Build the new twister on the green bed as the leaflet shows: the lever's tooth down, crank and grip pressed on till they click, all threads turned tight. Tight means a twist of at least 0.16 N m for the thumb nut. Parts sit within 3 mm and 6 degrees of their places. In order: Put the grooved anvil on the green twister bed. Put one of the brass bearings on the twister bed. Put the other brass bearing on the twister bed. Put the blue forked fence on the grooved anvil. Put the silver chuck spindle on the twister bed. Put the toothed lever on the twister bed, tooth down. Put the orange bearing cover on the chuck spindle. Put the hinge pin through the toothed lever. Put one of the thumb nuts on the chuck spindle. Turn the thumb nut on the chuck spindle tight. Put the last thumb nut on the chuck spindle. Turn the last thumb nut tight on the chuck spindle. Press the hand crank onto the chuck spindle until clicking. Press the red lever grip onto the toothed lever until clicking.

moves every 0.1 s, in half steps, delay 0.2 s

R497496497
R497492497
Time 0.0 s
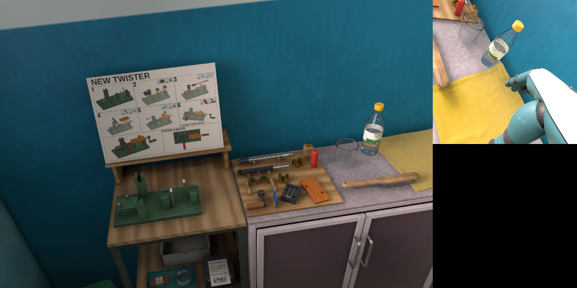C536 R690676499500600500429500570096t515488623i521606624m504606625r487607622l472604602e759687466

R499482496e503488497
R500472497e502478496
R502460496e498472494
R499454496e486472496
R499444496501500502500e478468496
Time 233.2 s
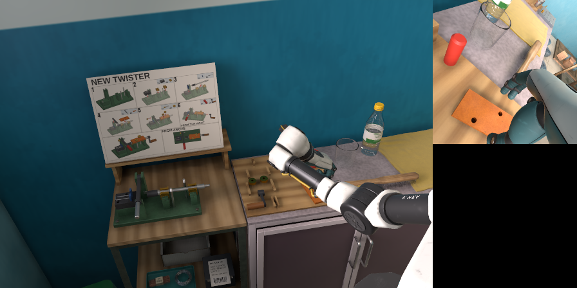C536 R572710483500600500596500527065t515507625i524587625m506586625r490540566l479539560e581663402

hold
hold
hold
R500514497
R499534498
R499546496
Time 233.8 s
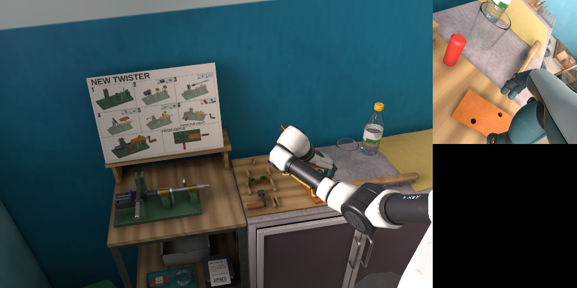C536 R572711483500600500596500528065t515507625i524587625m506586625r490540566l479539560e581663402

R500540497
R500524497
hold
R500496497
hold
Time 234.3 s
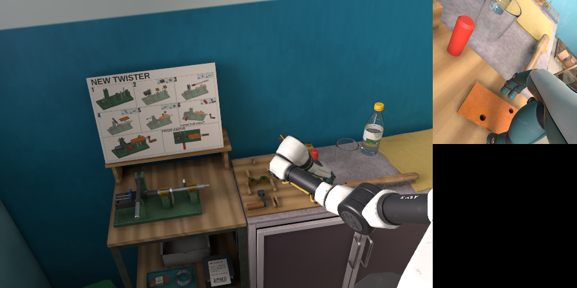C536 R572720483500600500596500528065t515507625i524587625m506586625r490540566l479539560e579663402

hold
R500498497502502499500
R500502497
R500504497
R500504497
R500504497
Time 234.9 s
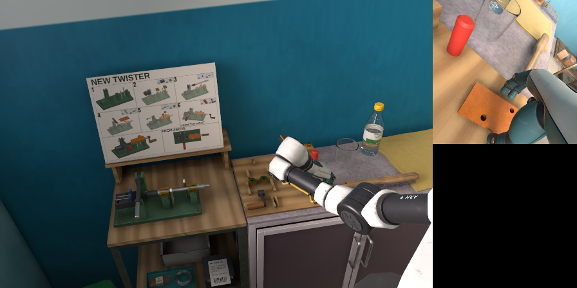C536 R572720483500600500596500527065t515507625i524587625m506586625r490540566l479539560e579663402

R502506496
R502504496
R500496497
hold
R500496497
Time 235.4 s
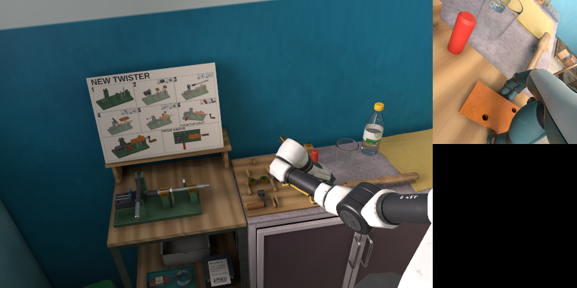C536 R572722483500600500596500527065t515507625i524587625m506586625r490540566l479539560e578662402

hold
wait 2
Rt501504499i500495500m500495500
Rt500504500
Rt500505500i500495500m500495500
Rt500505500i500495500m500495500
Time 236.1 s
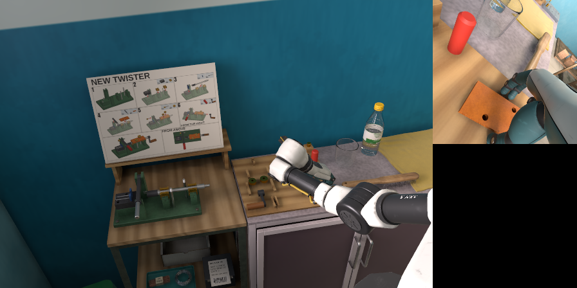C536 R572722483500600500596500527063t515508625i524586625m506586625r490540566l479539560e578662402

Ri500495500m500495500
Rt500504500i500499500m500501500
Ri500499500m500499500l500500499
Rt500508500i500497500m500497500r500500498l500500498
Rt501512499i499494499m500494499r500500497l500500497
hold
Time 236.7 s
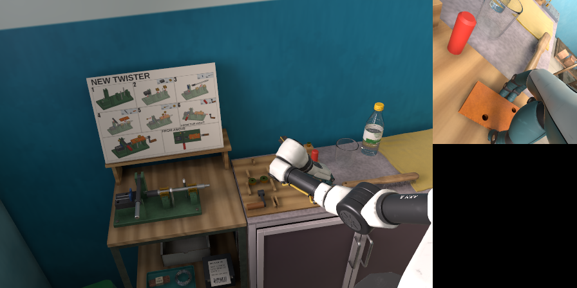C536 R572722483500600500596500527053t515512624i524580626m506581625r490540566l479539559e578662402

Rt501512499i499493500m500493499r500500497l501500497
Ri500493500r500500497
Rl501501498
Rr500500497l500500498
R502496493500490500500
R502496487500474500500i499494499r499500497l500500498
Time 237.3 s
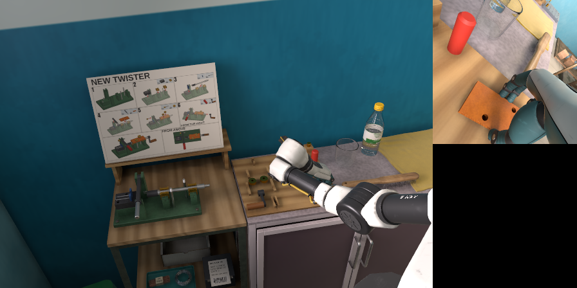C536 R572722483500600500596500527051t515513625i524579626m506579625r491540560l479540554e578662402

R503496482500460500500
R503496479500456500500
R503496479500454500500t498512498r500501499l500501499
R503498479500454500500
R503498479500454500500
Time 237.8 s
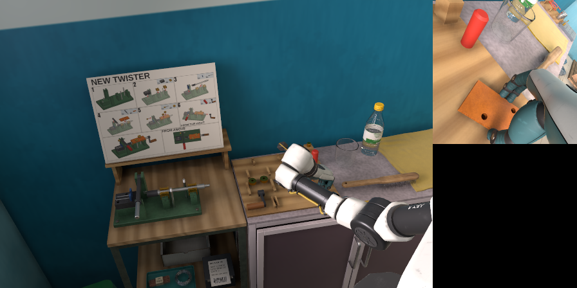C536 R572722480500600500586500551051t517513625i524579625m506579625r490540558l479540552e586670396

R503496479500454500500r500502499l500501499
R501496480500454500500
R503496482500454500500
R503496482500454500500
R503496479500454500500
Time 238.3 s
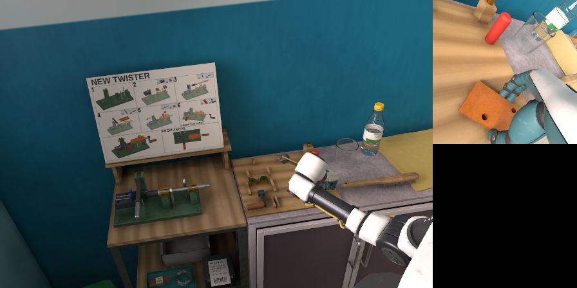C536 R573722476501600500560500580051t516513624i523579625m506579625r490542556l478541551e600677387

R501496480500454500500
R501496480498454501500
R503496482500454503500
R503498482501454502500
R502498485500464500500
